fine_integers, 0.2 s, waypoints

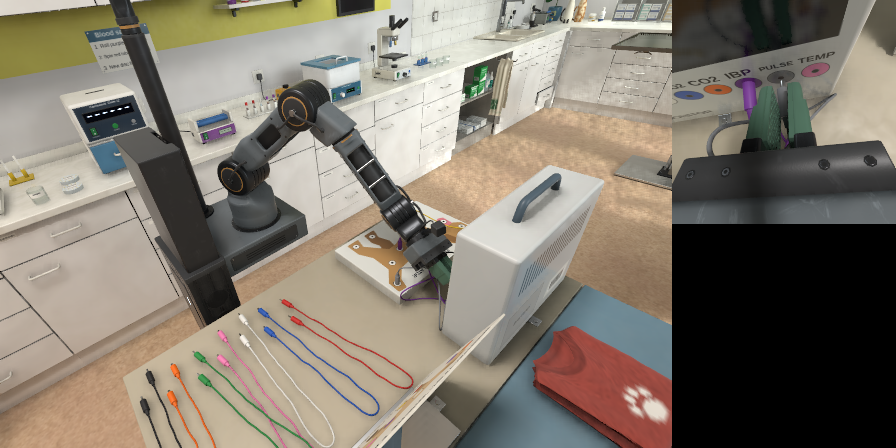R 237 -590 116, -4 -85 -53, -100 5 -1, 11. Base. Camera -299 -886 699, 49 65 -58, 75 -65 -8
23736,-58972,11600,15589,-16392,8752,1097,0,0,0

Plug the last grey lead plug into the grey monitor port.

23772,-59576,11590,15598,-16375,8768,0,3,0,-2
